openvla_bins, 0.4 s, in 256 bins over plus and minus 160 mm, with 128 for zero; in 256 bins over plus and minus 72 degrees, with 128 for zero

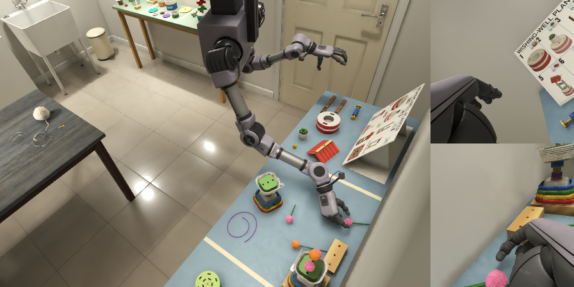R 528 306 1160, 73 63 26, -40 71 -58, 28, tips 15 16 124, 23 76 126, 5 43 74, -11 40 66, -27 37 59. L 631 -418 1554, 60 58 55, -71 8 70, 96, tips 15 22 118, 27 -115 120, 5 -117 119, -17 -116 115, -42 -112 96. Base. Camera 1151, -13 -67 -73

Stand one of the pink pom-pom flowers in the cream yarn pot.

131 136 134 128 128 128 75 128 128 128 128 128 128 128 128 128 128 128 128 128 128 128 128 128 128 128 128 128 255 128 128 128 128 128 128 128 128 128 128 128 128 128 128 128 128 128 128
